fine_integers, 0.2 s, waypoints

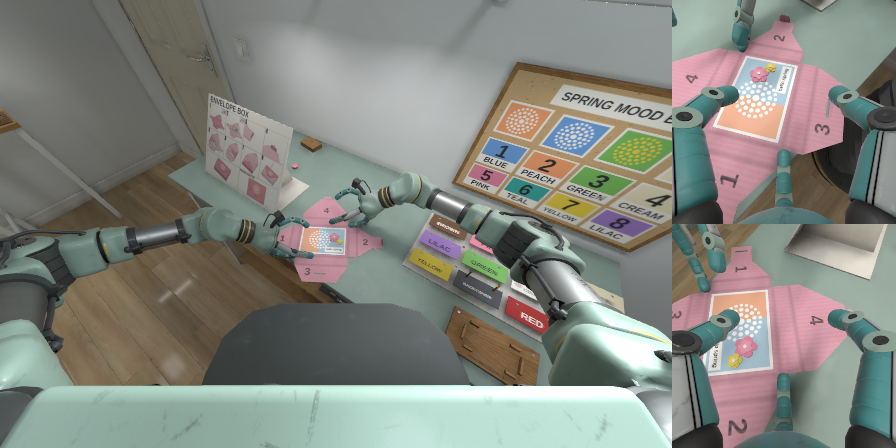R 579 -18 59, 13 78 -61, 80 -44 -40, 104, tips 0 -60 147, 52 30 147, -52 29 147. L 458 103 59, 14 -78 -61, -80 -45 40, 105, tips 0 60 147, 52 -30 146, -52 -30 147. Base. Head 0 52. Camera 100 1 621, 61 0 -79, 0 -100 0
57855,-1787,5884,-20847,-9827,-6521,10391,0,-6022,14691,5198,2978,14709,-5198,2946,14690,45838,10317,5879,20958,-9680,6568,10469,0,6041,14664,5247,-3043,14619,-5181,-3021,14677,0,0,0,4,9067

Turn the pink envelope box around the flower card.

55856,-5788,5884,-20832,-9820,-6518,10669,0,-6014,14691,5229,2990,14707,-5556,3122,14664,48838,9318,5879,20916,-9674,6616,10691,0,5974,14732,5276,-3062,14617,-5465,-3347,14666,22,32,-2,-24,9063
